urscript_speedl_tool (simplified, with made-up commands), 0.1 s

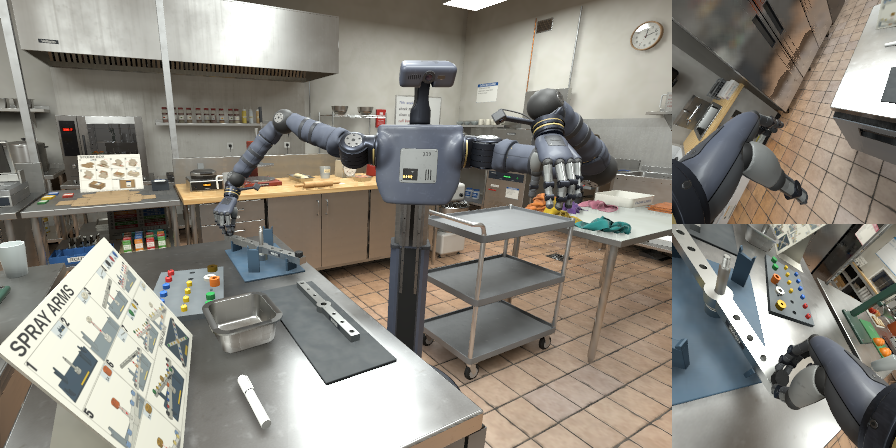R -421 408 1402, 0 100 0, -22 0 -98, 19, tips 15 28 124, 24 61 125, 7 63 125, -10 40 62, -21 39 56. L 445 146 775, 0 100 0, 16 0 99, 96, tips 15 12 123, 21 -106 124, 4 -106 125, -13 -107 122, -28 -104 102. Base. Camera 1392, 0 26 97, 100 -1 0

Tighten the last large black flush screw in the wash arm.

right: speedl(in_tool([0.000, 0.000, 0.000, 0.01, 0.00, 0.64]), a=5)
right: rq_move(244)
right: set_thumb([0.000, 0.000, 0.000])
right: set_index([0.000, 0.000, 0.000])
right: set_middle([0.000, 0.000, 0.000])
right: set_ring([0.001, -0.001, -0.016])
right: set_little([0.000, 0.000, 0.000])
left: speedl(in_tool([0.000, 0.000, 0.000, 0.00, 0.00, 0.00]), a=5)
left: rq_move(0)
left: set_thumb([0.000, 0.000, 0.000])
left: set_index([0.000, 0.000, 0.000])
left: set_middle([0.000, 0.000, 0.000])
left: set_ring([0.000, 0.000, 0.000])
left: set_little([0.000, 0.000, 0.000])
set_base([0.000, 0.000, 0.00])
